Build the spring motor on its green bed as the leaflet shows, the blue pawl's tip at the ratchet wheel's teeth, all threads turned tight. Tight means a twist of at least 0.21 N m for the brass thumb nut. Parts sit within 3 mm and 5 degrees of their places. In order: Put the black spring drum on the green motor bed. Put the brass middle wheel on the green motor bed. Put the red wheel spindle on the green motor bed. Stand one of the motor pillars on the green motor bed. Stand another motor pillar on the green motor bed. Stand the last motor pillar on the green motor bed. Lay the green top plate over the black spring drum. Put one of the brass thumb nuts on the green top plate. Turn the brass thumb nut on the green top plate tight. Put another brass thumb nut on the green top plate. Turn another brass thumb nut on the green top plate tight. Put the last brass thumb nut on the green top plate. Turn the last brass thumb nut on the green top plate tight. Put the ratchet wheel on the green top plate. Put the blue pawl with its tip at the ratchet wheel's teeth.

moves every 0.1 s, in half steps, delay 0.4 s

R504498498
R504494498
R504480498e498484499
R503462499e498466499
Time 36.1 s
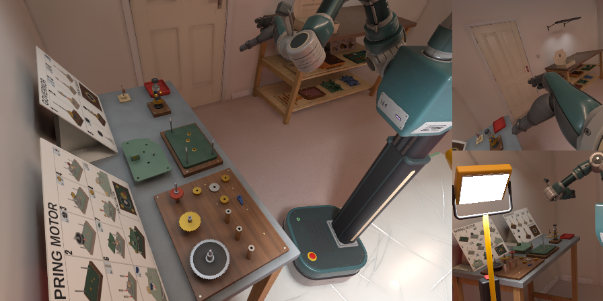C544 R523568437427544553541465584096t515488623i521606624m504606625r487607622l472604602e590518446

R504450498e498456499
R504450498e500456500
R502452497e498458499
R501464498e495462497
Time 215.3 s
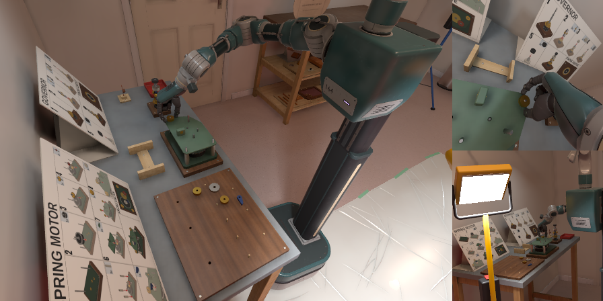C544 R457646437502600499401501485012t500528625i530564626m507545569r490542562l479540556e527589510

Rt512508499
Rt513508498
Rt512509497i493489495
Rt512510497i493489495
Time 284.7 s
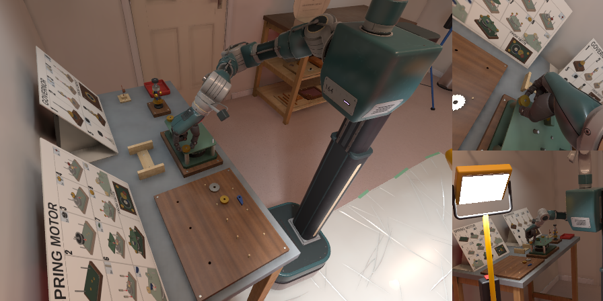C544 R477646397499600500409499459014t515526625i515567626m507544569r490541562l478541556e518609488

Rt490509500i510491500
Rt500511500i501489499
Rt508513499i493487497
Rt511514498i491486495
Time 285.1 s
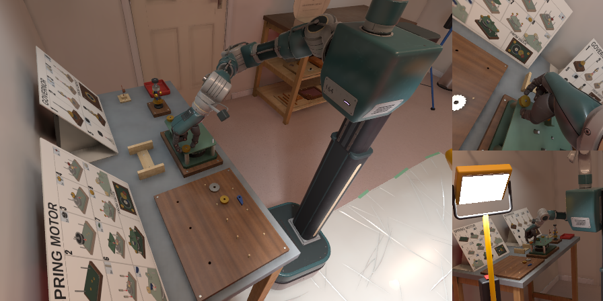C544 R477646396500600500409499459018t508524625i522569626m507544569r490541562l478541556e518609488

Rt512507499i494490496
Rt512507499i494490496
Rt513507498
Rt513509498i493490496
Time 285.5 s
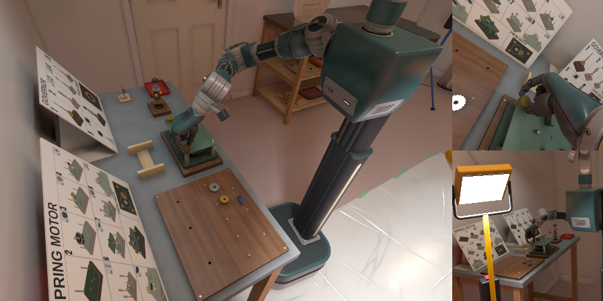C544 R477646396500600500409499459002t500535625i530559625m507544569r490541562l478541556e518609488

Rt513510497i493490496
Rt513511496i492489495
Rt512513496i493488495
Rt511514495
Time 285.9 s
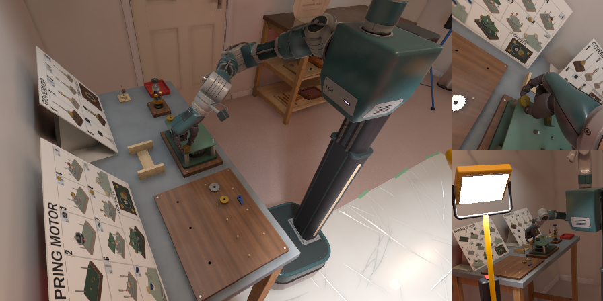C544 R477646396500600499409499459005t503532625i527560626m507544569r490541562l478541556e518609488

hold
Rt503498500i498502500
Rt502495500i499505500
Rt500495500
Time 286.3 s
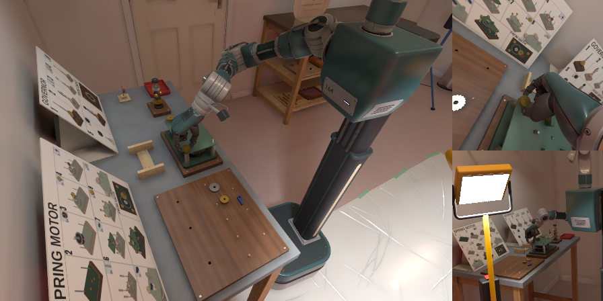C544 R477646396499600500409499459011t511528625i519564626m507544569r490541562l478541556e518609488

Rt494497500i505502500
R501500499t487502500i512498500
Rt483507500i516494500
Rt487509500i512492500
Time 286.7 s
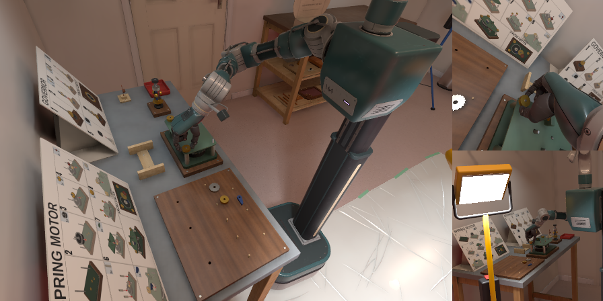C544 R477646397499600500409499459015t515526625i515567626m507544569r490541562l478541556e518609488

Rt496510500i505491499
Rt505512499i496488497
Rt511514498i492486496
Rt512508499i493490497
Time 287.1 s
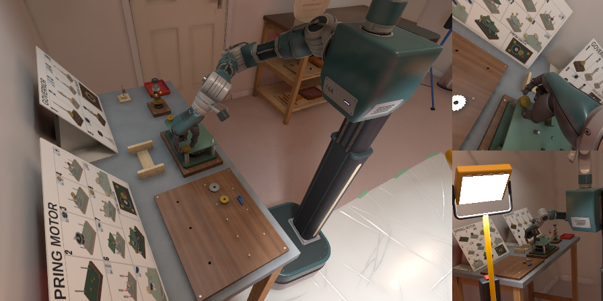C544 R477646396500600500409499459015t504525625i526567626m507544569r490541562l478541556e518609487

hold
Rt512508498i494491496
Rt512509498i494490496
Rt513510497i493490495
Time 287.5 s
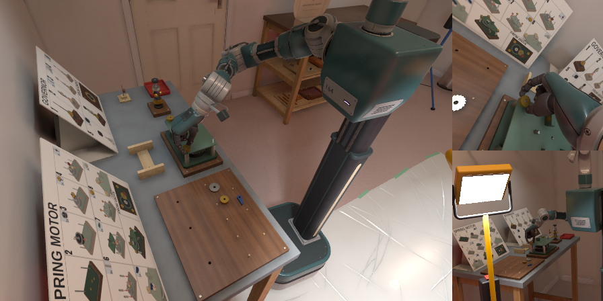C544 R477646396500600500409499459002t500535624i529559625m507544569r490541562l478541556e518609487

Rt513511496i493489495
Rt513512496i493489496
Rt512514496
hold
